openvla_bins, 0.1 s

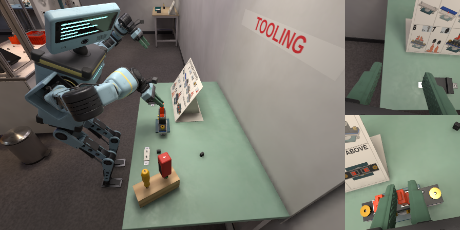R -62 -64 884, 64 57 52, 2 66 -75, 17. L -190 -516 1192, 64 62 46, -9 65 -75, 58. Base. Camera 1590, 1 -75 -66

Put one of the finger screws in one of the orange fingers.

126 132 122 129 130 143 51 128 128 128 128 128 128 134 128 128 128
